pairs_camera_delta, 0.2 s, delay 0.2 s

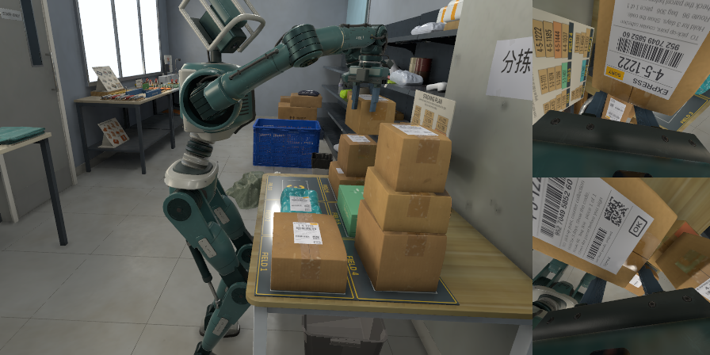R 308 -223 1095, -6 95 31, 72 25 -65, 53. L 364 -276 1260, 35 86 36, -94 34 9, 44. Base. Camera 1307, 3 -94 -34

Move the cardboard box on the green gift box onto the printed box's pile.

R: position x=-1 y=-42 z=-7 rotation rx=+0.4 ry=-1.2 rz=-0.7 grip=-5 | L: position x=-2 y=-37 z=-21 rotation rx=-0.4 ry=-0.4 rz=-0.3 grip=-1 | base forward=+0 left=+0 turn_left=+0.0
